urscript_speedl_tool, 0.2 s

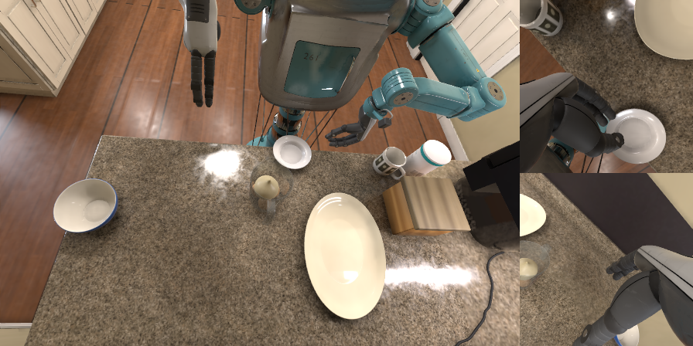R -59 336 368, 0 100 0, 0 0 -100, 96, tips 15 -12 123, 21 106 124, 4 106 125. L 296 568 411, -78 63 -2, -63 -78 -2, 22, tips 15 -28 124, 21 -64 125, 4 -65 125. Camera 708, 11 89 44, 99 -13 0

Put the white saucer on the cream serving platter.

speedl(in_tool([0.000, 0.000, 0.000, 0.00, 0.00, 0.00]), a=5) # right
rq_move(0) # right
set_thumb([0.000, 0.000, 0.000]) # right
set_index([0.000, 0.000, 0.000]) # right
set_middle([0.000, 0.000, 0.000]) # right
speedl(in_tool([-0.074, -0.126, 0.068, 0.16, 0.10, -0.06]), a=5) # left
rq_move(202) # left
set_thumb([-0.002, 0.017, 0.008]) # left
set_index([0.000, -0.017, 0.007]) # left
set_middle([0.000, -0.007, 0.007]) # left
